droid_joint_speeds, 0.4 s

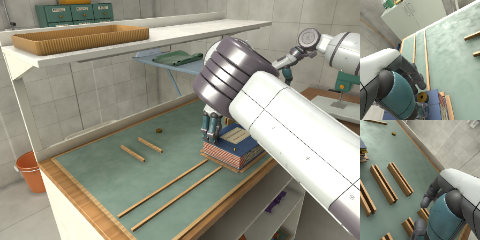R joints 129 51 -79 62 105 -70 -33, 928 -432 126, 1 0 -100, 75 66 0, 14, tips 24 34 133, 26 82 135, 9 54 93. L joints 147 3 -119 61 114 -114 167, 823 8 89, 0 0 -100, 47 -88 0, 28, tips 21 -34 153, 34 -82 155, 9 -82 155. Torso joints 284. Base. Camera 236 527 519, 76 -49 -43, -55 -83 -2

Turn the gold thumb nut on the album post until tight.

[0.00, 0.00, 0.00, 0.01, 0.00, 0.00, 0.00, 0.88, 0.000, 0.000, 0.000, 0.000, 0.000, 0.000, 0.000, 0.000, 0.000, 0.06, 0.06, 0.02, 0.23, -0.25, 0.13, -0.36, 0.86, 0.000, -0.012, 0.000, 0.000, 0.019, 0.000, 0.000, 0.019, 0.000, 0.000, 0.000, 0.000, 0.000]
